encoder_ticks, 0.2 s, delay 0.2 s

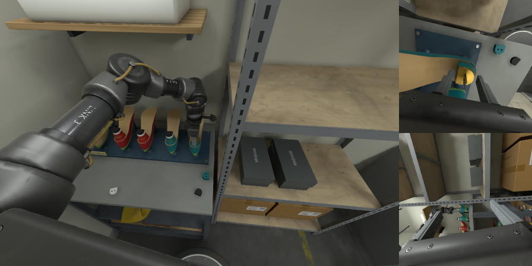R joints -47 2 -12 64 16 79 -89, 75 -215 -26, 99 9 10, 11 -11 -99, 110. L joints 95 9 -126 67 -58 17 -111, 619 160 158, 0 0 -100, -99 -12 0, 51. Torso joints 848. Base. Camera 128 18 744, 67 16 -73, 23 -97 0
1508,2066,1910,2779,2235,2944,1033,110,3129,2146,611,2816,1384,2247,784,51,848,0,0,2048

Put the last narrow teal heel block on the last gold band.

1508,2066,1910,2777,2235,2945,1033,110,3164,2155,623,2844,1362,2260,792,51,848,0,0,2048
